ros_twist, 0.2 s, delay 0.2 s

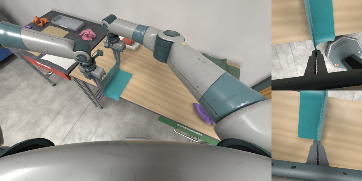R 700 128 927, -1 -1 -100, 43 90 -1, 3. L 492 224 928, -1 -1 -100, -42 -91 2, 4. Base. Head 0 60. Camera 124 3 1509, 50 0 -87, 0 -100 0

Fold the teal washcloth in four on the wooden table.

right_twist: {linear: {x: 0.000, y: 0.000, z: 0.000}, angular: {x: 0.00, y: 0.00, z: 0.00}}
right_gripper: {position: 0.000}
left_twist: {linear: {x: 0.000, y: 0.000, z: 0.000}, angular: {x: 0.00, y: 0.00, z: 0.00}}
left_gripper: {position: 0.006}
cmd_vel: {linear: {x: 0.000, y: 0.000}, angular: {z: 0.00}}
head: {pan: 0.00, tilt: 0.00}
